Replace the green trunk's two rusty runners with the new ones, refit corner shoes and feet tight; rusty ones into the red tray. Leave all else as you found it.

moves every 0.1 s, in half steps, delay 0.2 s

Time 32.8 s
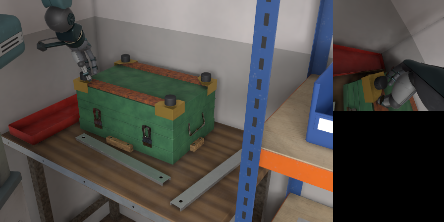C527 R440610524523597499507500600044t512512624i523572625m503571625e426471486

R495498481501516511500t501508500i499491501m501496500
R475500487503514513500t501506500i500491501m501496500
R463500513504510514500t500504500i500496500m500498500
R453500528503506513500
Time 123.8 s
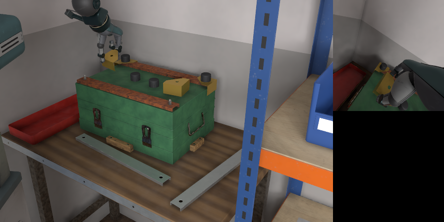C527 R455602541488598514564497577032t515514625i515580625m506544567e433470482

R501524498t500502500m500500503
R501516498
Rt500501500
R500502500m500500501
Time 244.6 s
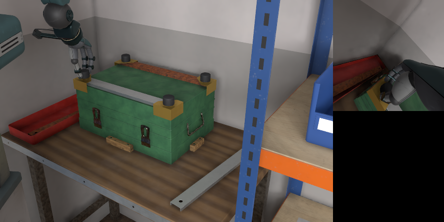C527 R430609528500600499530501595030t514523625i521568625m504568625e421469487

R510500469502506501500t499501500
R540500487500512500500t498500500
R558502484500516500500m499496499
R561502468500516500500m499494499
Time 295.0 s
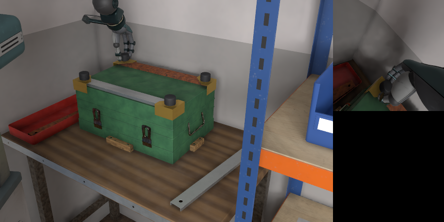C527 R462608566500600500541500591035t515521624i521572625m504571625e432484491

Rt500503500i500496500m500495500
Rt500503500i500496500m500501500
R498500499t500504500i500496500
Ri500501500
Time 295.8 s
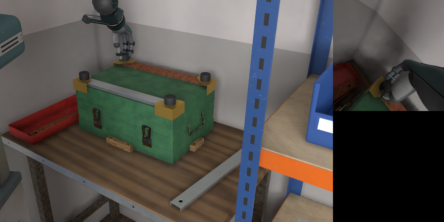C527 R462608566500600500541500591027t515527624i521569626m504570625e432484491

Ri499496499
hold
hold
R501498498i500496499
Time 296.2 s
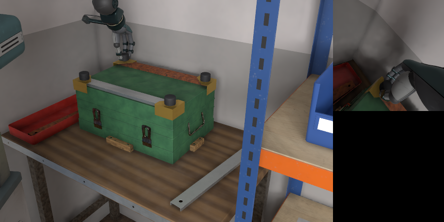C527 R462608566500600500541500591025t515527624i521566625m504568625e432484491

R501494498
R501492498
R501492498
hold
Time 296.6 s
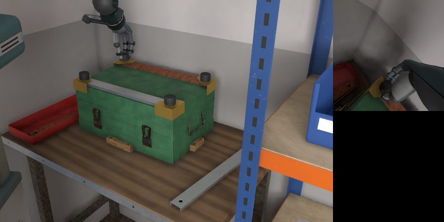C527 R462608566500600500541500591025t515527624i521566625m504568625e432484490

R500498500
hold
hold
hold
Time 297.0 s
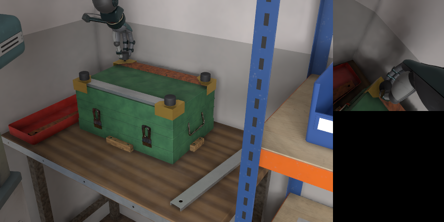C527 R462607566500600500541500591025t515527624i521566625m504568625e432483490

R500484497
R502472491
R507472470500504500500
R516484443500506500500
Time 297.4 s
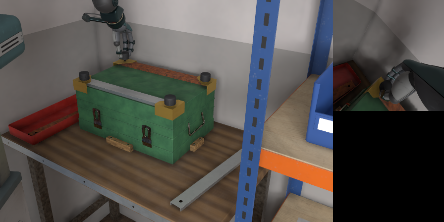C527 R462605565500600500541500591025t515527624i521566625m504568625e432481489

R527492418500510500500
R531496401500514500500
R534498395500516500500
R532500396499516502500t501505499i500496499m500499500
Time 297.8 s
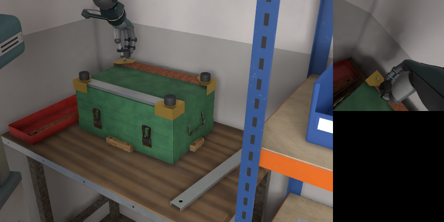C527 R466602553500600500546499589025t515527624i521566625m504568625e435473483

R529506407499514502500t501506499i500495499
R526510423500512500500t501507499m500498500
R518518450498508499500t501505499i499496499
R512524473t500504499m500499499
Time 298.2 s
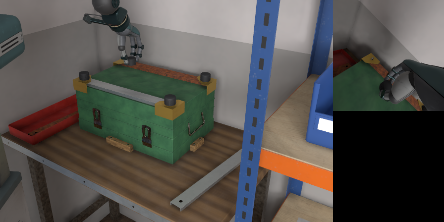C527 R472603532500600500556499583025t515527624i522566625m504568625e440469477

R505530488499502502500
R504532495m500499500
R503530497i500497499
R501528498500500500500
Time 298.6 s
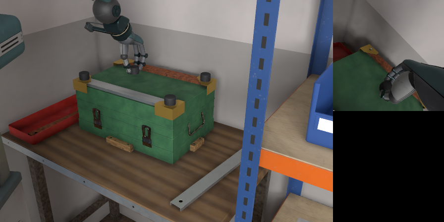C527 R474608527500600500558500581025t515527624i521566625m504568625e443473478

hold
R500506500t500503500m500499500
Rt500501500i500499500m500499500
Rt500499500i500501500m500501500
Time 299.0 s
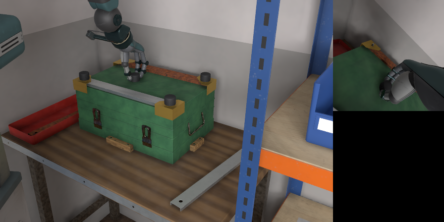C527 R474612527500600500559500581025t515527624i521566625m504568625e444476479

Rt500497500i500503500m500504500
Rt500495500i500505500m500506500
Rt500492500i500509500m500508500
Rt500494500m500505500
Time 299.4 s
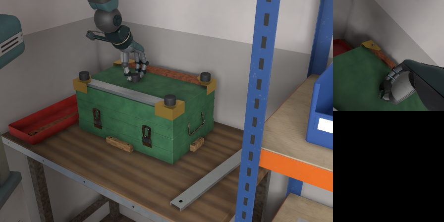C527 R474613527500600500558500581030t515524624i521568625m504570626e444476479

hold
hold
hold
hold
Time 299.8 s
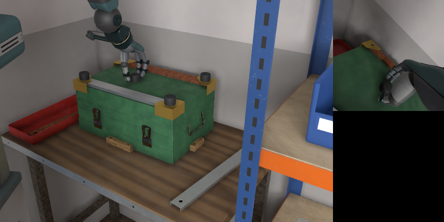C527 R474612527500600500558500581043t515518624i521576625m504576626e444476479

hold
R500480500
R500460500
R503450500
R508452499502502501500
R528460498503510503500
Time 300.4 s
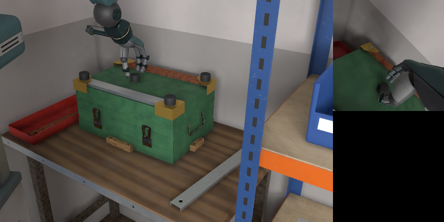C527 R474606527500600500559500581043t515518624i521576625m504576626e442471477

R550470493506520505500
R571484487508528506500
R584494484509530508500
R591500485509532508500
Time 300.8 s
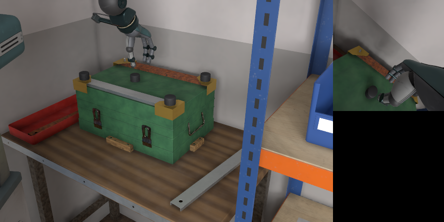C527 R483599526497600504568499573043t515518624i521576625m504576626e445467472

R591502485510532506500
R594500482512532507500
R595500480512532507500
R596500482513532506500
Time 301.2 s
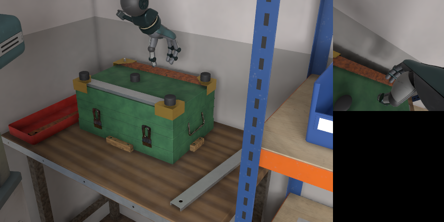C527 R502600523493599512583499555043t515518624i521576625m504576626e452471469

R596500482513532506500
R598498480513532506500
R592502481512530505500
R567512486510520503500
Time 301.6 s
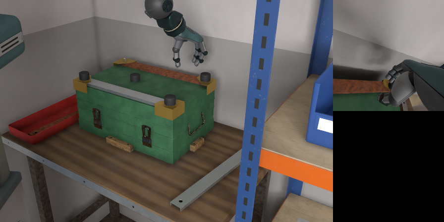C527 R521599521492597523594499534043t515518624i521576625m504576626e460477465

R539520491504512501500
R515516494
hold
hold
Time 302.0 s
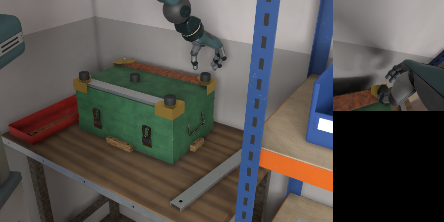C527 R531602519493596528597500524043t515518624i521576625m504576626e464483463

hold
hold
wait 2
R501516498
R501532498500502500500
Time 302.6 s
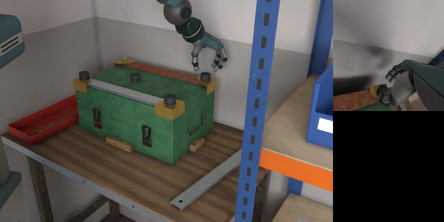C527 R531602519493596528597500524043t515518624i521576625m504576626e464483463

R501536498
R501528498
R498516499
hold
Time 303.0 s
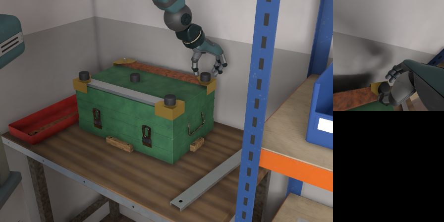C527 R531608519493596528597500524043t515518624i521576625m504576626e466487464

R500500500
R500500500500500500500t500506500i500495500m500494500
hold
Rm500494500
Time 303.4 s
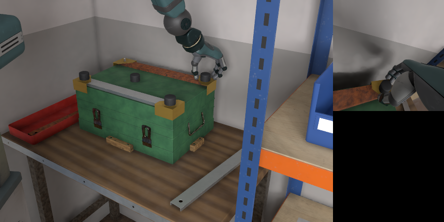C527 R531609518493596528597500524041t515519624i521575625m504575626e466488464

Rt500504500i500496500m500494500
Rt500504500i500496500m500494500
Ri500496500m500494499
Rt500499500i500496500m500494499
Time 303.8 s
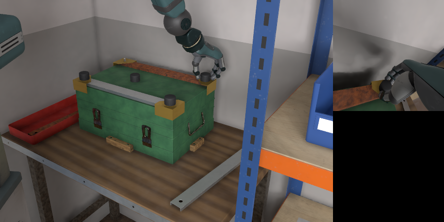C527 R531609519493596528597500524028t515525624i521569625m504567626e466488464

Rt500501500i500501500m500499500
Rt501513497i500493498m500496498
Rt503526492i499486496m501492497
R500500500498498499500t504534487i499479493m501488495
R502498501494490495500t504532488
R500498503488480490500m500487495
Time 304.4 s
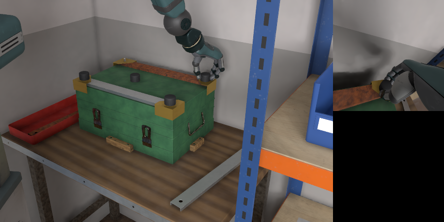C527 R531610518493596528597500524023t515527624i521566625m504565625e466488464

R499496504483472486500
R499496504482470485500t503532487m501488495
R498498506482472487500
R498498506482472487500t500531488i500479493m501490496
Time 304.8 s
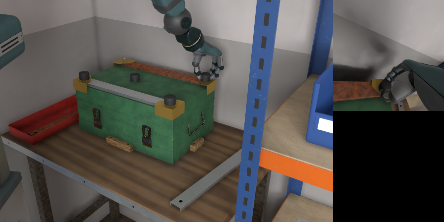C527 R531610518497599516591496541022t518528624i520566625m503563625e466488465

R498498506482470485500
R496498507482470485500t496531488
R495498509482470485500
R495498509482470485500
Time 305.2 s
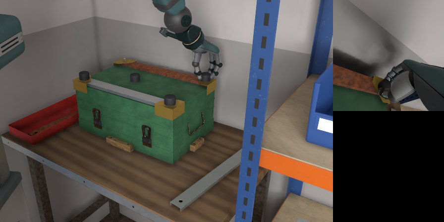C527 R531610518505600503581494559020t522529624i521567625m504562625e465488466

R494500508482470485500t493530488i499478492m501491495
R494500508482470485500
R494500508482470485500t492530488
R495500506482470485500
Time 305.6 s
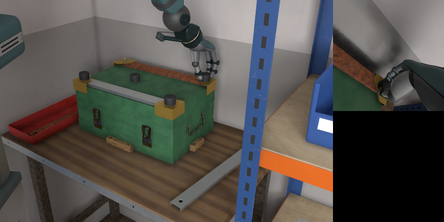C527 R531610518515599493566495575021t521529624i520567625m503563626e464488467

R495500506483472486500
R497500503485474487500i500480493m501487493
R500500500489484491500i499482494
hold
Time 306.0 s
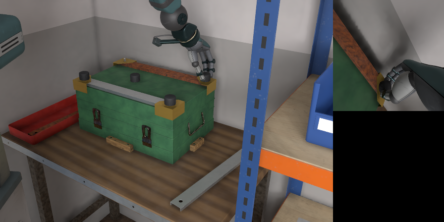C527 R530610519527595485550499586022t512527624i521564624m504564626e464488468

hold
R503498497t504532487i499484495
Rt503525491i500488496m501490495
Rt501509498i500496499m500497499
R505498494500502500500t500499500i500501500m500501500
R513496482503512505500t500497500i500503500m500504500
R523496470508524512500t500495499i500505500m500506499
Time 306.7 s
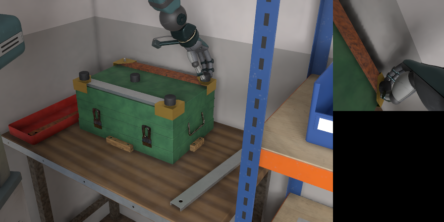C527 R531610519529595485548500588025t511525624i521565624m504565627e464488468

R529498462510530516500t502492500i499510501m500510499
R525500464511530517500t502500500i499503500m500502499
R501500474511526515500t502503501i500499501m500498500
R478500489511520512500t502505500i500493500
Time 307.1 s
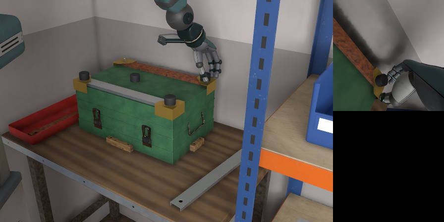C527 R535609513516598487564500577039t513520624i521575625m504573625e466488464

R475498518511514509500
R478500544509510511500
R462500554509506511500t501501500i501494499
R449500546508506509500i501493499
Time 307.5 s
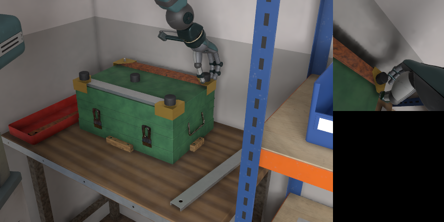C527 R532609516507599493572500569032t514524624i520573626m504569626e465487465

R468500538509508508500i501494499m501497499
R499502533509512508500i501499500m501493498
R530502517506512505500i500501500
R546500495502510501500m500499500
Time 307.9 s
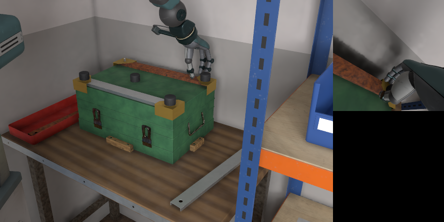C527 R526609524501600499577500564028t515525624i521566625m504569625e463488469

R533498470500508500500i500502500m500501500
R516498459500506500500
R522498464500506500500
R537498471500506500500t494503499
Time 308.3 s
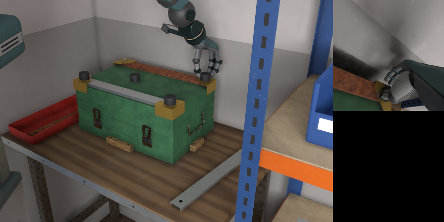C527 R532609521500600500580500559031t520522625i521568625m504568625e465489467

R527498468501506498500t494506499
R505498463501506498500t496508499
R479500469500502500500t500503500
R465500489500498500500t502500500
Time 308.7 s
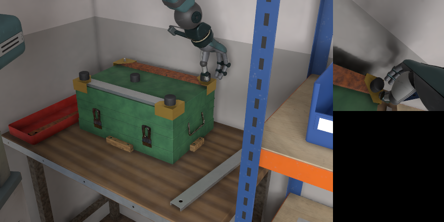C527 R536609514500600500583500555028t513526624i521568625m504569625e467489463

R468500523500492500500
R476500548499490502500t501499500
R465500554499488502500
R450500547500488500500i501494500
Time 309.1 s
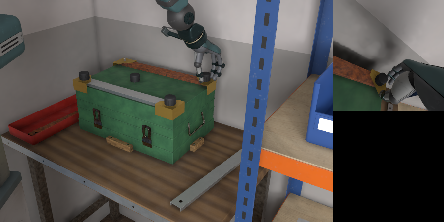C527 R531609516500600500581500558030t515526624i521573626m504569625e465487465

R467500540500492500500i500494500
R496502533500496500500i500498500m501493498
R528500516500500500500i500501500m500495499
R545500496500504500500m500499500
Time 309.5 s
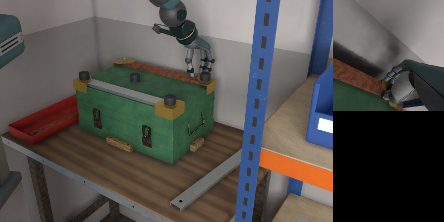C527 R526609524500600500578500563027t515526624i521567625m504569625e463488469

R534498471500508500500
R516500459500508500500
R524498462500508500500
R537498471500508500500t494503500
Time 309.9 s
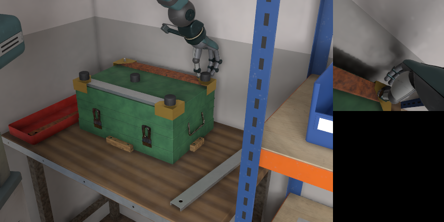C527 R532609521500600500580500560030t520523625i521568625m504568625e465489467

R529498469501506498500t494505499
R504500464500504500500t496507499
R479500469500502500500t500503499
R466498487500498500500t502500500
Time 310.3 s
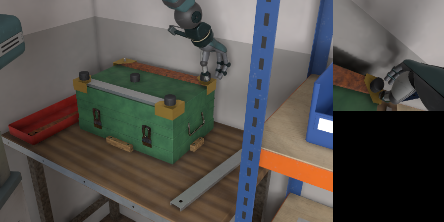C527 R536609514500600500583500556028t513525624i521569625m504568625e467489463

R469498521500494500500
R476500548500490500500
R464500556500488500500i500497499
R449500548500488500500i500494499
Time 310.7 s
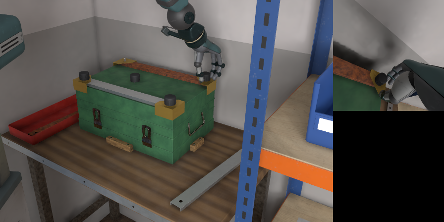C527 R531609516500600500581499558030t515526624i521573626m504568625e465487465

R465500539499492502500i500495499
R496502533499496502500i500499500m501493498
R530500517500502500500m500495499
R545500496500506500500m500499500
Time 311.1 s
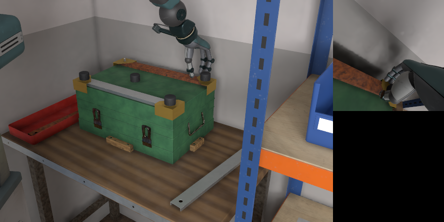C527 R526609524500600500578500563028t515526624i521567625m504569625e463488469

R534498471500508500500i500501500
R516500459500508500500m500501500
R524498462501506498500
R537500471501506498500t494503499
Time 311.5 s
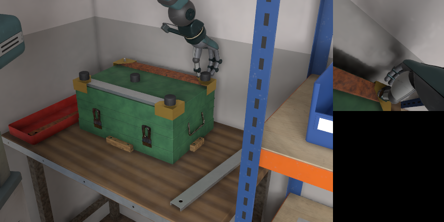C527 R532609521500600500581500559030t520523625i521568625m504568625e465489467

R527498468500506500500t494505499
R505498463500506500500t496507499
R480498468500502500500t499503500
R466500487500498500500t501500500
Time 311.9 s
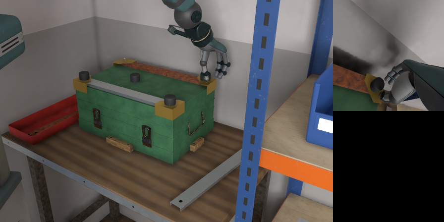C527 R536609514500600500583500555028t513525624i521568625m504568625e467488463

R469500524500494500500t502499500
R474502549500490500500
R465500554500488500500
R449500546500488500500i501494499
